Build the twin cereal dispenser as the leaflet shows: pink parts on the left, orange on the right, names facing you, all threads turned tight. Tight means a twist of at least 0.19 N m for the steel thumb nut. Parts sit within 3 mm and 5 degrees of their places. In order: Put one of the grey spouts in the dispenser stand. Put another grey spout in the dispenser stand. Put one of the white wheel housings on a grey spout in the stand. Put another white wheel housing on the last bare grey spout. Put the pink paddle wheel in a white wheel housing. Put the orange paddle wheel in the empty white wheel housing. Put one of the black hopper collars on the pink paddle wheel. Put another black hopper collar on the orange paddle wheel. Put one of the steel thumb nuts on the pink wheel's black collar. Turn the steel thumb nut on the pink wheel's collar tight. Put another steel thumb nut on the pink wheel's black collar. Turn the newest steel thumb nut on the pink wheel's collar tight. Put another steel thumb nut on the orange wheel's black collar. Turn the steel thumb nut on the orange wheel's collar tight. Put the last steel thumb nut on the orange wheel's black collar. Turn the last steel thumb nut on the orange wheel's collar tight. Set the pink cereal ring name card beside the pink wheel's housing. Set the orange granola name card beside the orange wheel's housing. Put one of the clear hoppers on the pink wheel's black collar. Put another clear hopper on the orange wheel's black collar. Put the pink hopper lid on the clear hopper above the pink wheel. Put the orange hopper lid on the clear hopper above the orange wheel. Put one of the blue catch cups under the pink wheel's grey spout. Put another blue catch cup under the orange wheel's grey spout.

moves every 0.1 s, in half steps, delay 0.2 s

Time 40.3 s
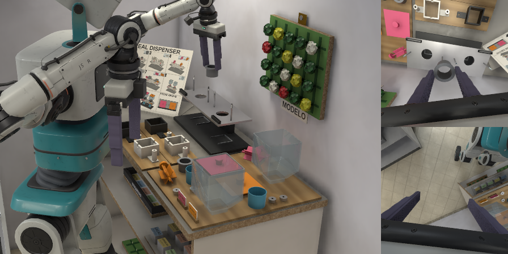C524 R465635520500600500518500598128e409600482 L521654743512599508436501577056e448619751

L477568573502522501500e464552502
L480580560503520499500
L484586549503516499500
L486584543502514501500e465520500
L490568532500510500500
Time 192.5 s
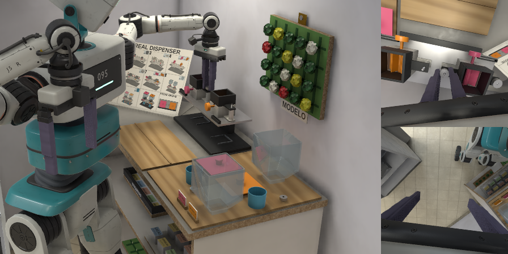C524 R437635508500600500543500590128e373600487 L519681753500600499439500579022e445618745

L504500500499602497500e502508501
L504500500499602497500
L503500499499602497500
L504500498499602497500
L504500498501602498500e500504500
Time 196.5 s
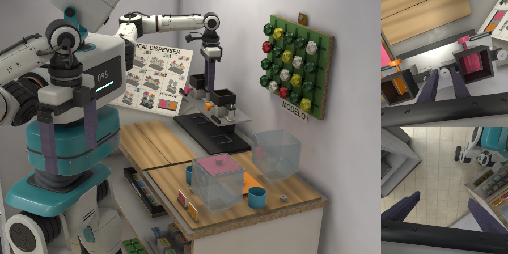C524 R437635508500600500543500590128e373600487 L520681753500600499467501595032e445618745

L500500500500398500500e502504501
L498500499500398500500
L498502499498400499500
L500500500498400499500
L500498500499398502500
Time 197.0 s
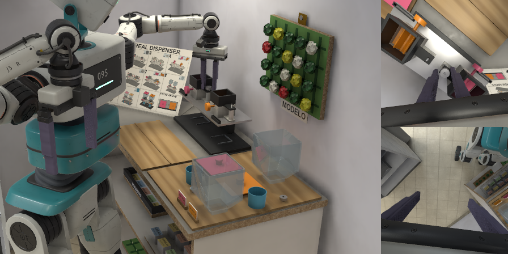C524 R437635508500600500543500590128e373599487 L520681753500600500403500525032e445618745

L500500500499398502500e504504500
L500502500500398500500
L500500500500398500500
L500498500500406500500
L500500500500442500500
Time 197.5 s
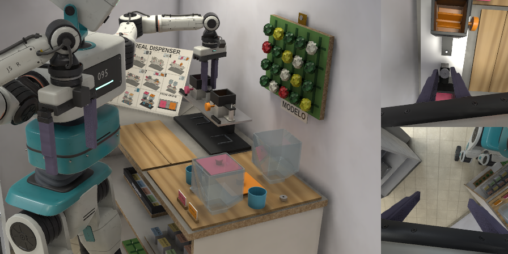C524 R437635508500600500543500590128e373599487 L520681753500600500426500433032e445618745

hold
hold
L500500500500500500468
hold
hold
hold
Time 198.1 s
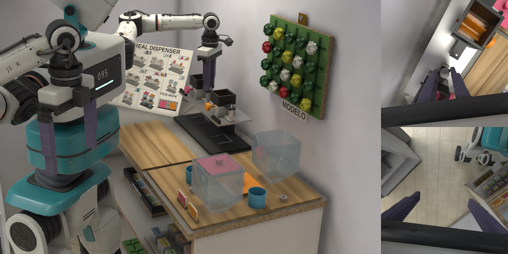C524 R437635508500600500543500590128e373599487 L520681753500600500454500411032e445617745

L500500500
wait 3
L500500500500544500500
L500500500500586500500e500506500
L500500500501598498500
L500500500501600498500
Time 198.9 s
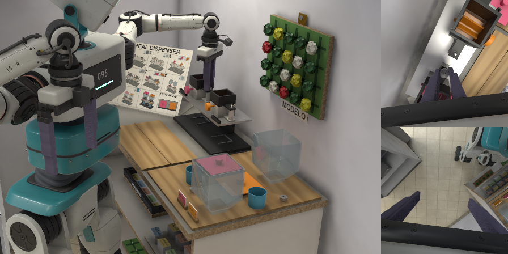C524 R437635508500600500543500590128e373599487 L520681753500600500442500419022e445616745

L500500500500600500500
L502500501500600500500e500506500
L502500501500600500500
L502500501500598500500
L502500501501598498500
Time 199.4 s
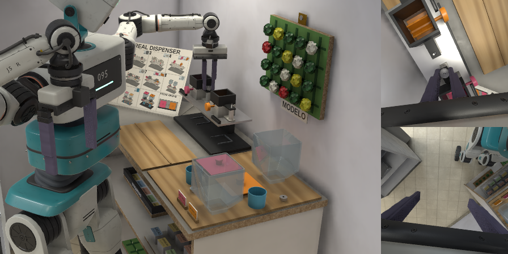C524 R437635508500600500543500590128e373600487 L520681753500600500400500501022e445617745

L502500501501600498500e502506501
L503500499500600500500
L503500499500600500500
L503500499500600500500
L503500499501600498500e502508501
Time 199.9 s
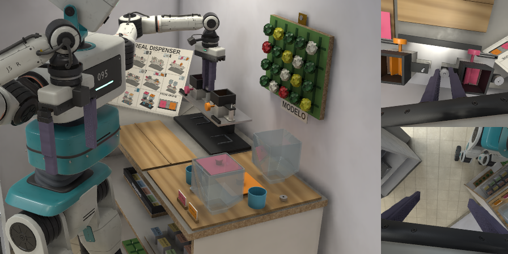C524 R437635508500600500543500590128e373600487 L519681753500600500443500582022e445618745

L503500499499600497500
L503500499498600499500
L503500499500600500500
L504500498501600498500
L504500498501602498500e500504500
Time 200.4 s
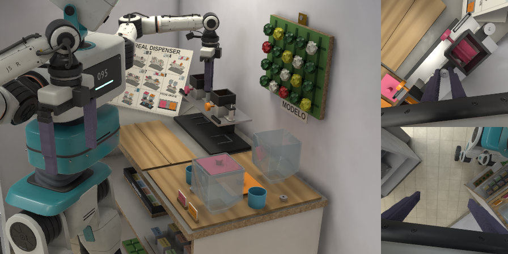C524 R437635508500600500543500590128e373599487 L519681753500600500535500594022e445619745

L504500498498604499500
L501500498500604500500
L501500503501602498500
L501500503501600498500e497508501
L502500501501594498500
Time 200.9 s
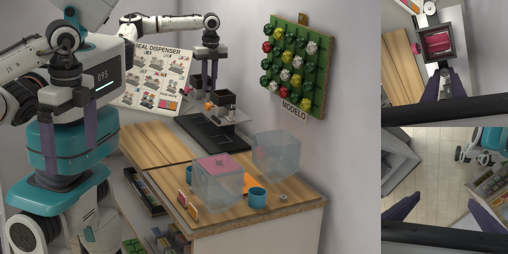C524 R437635508500600500543500590128e373600487 L520681752500600499597501525025e445619745

L503500499500560500500
hold
hold
L503500499499502497500
hold
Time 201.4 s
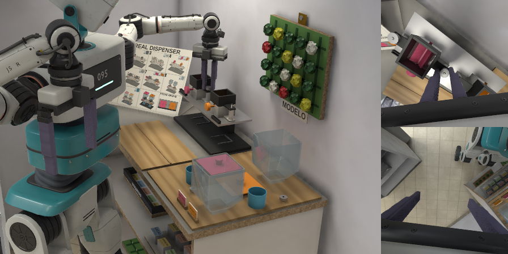C524 R437635508500600500543500590128e373600487 L520681753499600500593500462024e445619745

hold
L503500499500500500514
hold
hold
hold
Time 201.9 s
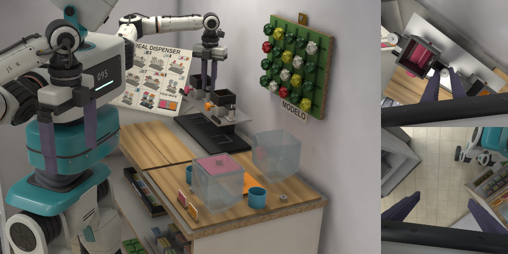C524 R437635508500600500543500590128e373600487 L520681753500600500592500462024e445619745

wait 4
L497500501
hold
hold
hold
L500480500
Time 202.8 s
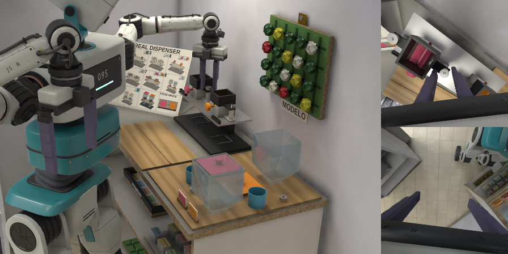C524 R437635508500600500543500590128e373600487 L520681753500600500592500462038e445619745

L502458497
L511452474500492500500
L521454450500482500500
L532460428500474500500
L538464413500468500500e550490495
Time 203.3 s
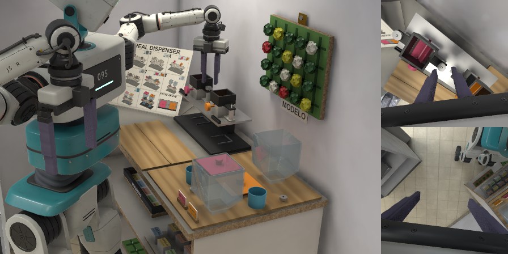C524 R437635508500600500543500590128e373600487 L521672749500600500594500466038e447619745

L540464407499466502500e556488492
L538466406499468502500e563498489
L536470405500468500500e567510486
L534472401500466500500
L529478398498464499500
